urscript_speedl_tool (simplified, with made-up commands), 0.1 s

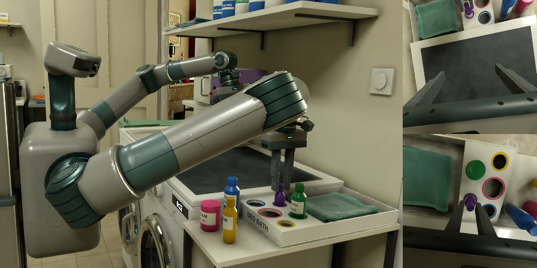R 244 350 1023, 0 100 0, -92 0 -39, 29. L 146 235 1250, 25 94 -22, -91 15 -39, 128. Base. Camera 452, 1 19 98, 100 -3 0

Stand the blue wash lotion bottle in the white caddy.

right: speedl(in_tool([-0.003, 0.022, -0.146, 0.00, 0.00, 0.00]), a=5)
right: rq_move(198)
left: speedl(in_tool([0.000, 0.000, 0.000, 0.00, 0.00, 0.00]), a=5)
left: rq_move(0)
set_base([0.000, 0.000, 0.00])
